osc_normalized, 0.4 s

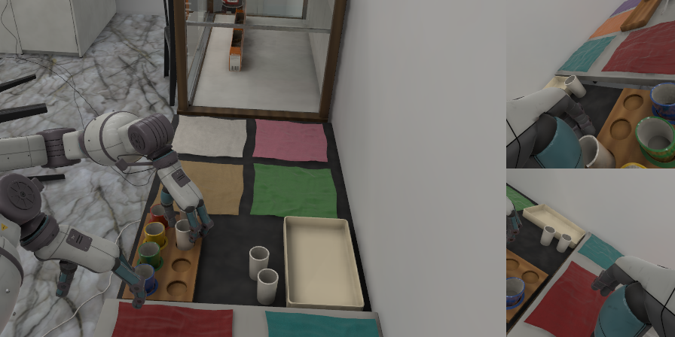R 636 -9 188, 0 0 -100, 100 0 0, 119, tips 21 -14 152, 30 130 154, 6 130 155. L 746 296 78, 0 -1 -100, -82 57 0, 55, tips 21 -19 153, 30 -95 155, 6 -95 154. Base. Camera 903 -613 927, 1 81 -58, 100 3 5

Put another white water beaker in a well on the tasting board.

[0.000, 0.000, 0.000, 0.000, 0.000, 0.000, -1.00, 0.000, 0.000, 0.000, 0.000, 0.000, 0.000, 0.000, 0.000, 0.000, 0.000, 0.000, 0.019, 0.000, 0.000, 0.000, -0.05, 0.000, -0.006, 0.000, 0.000, -0.006, 0.000, 0.000, 0.000, 0.000, 0.000, 0.000, 0.000]
